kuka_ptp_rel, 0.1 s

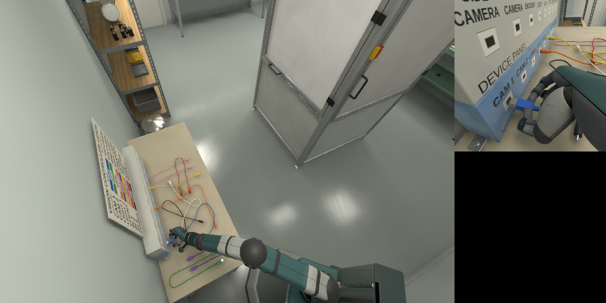R joints 2 58 88 -19 60, 783 13 38, 47 50 -72, 70 -71 -4, 4, tips 17 33 107, 19 59 108, 7 45 62. Torso joints 621. Base. Camera 432 115 1283, 17 -51 -84, -95 -32 1

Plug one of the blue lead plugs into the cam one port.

PTP_REL {A1 -0.14, A2 0.09, A3 -0.43, A4 0.48, A5 0.14}
GRIP(0.0)
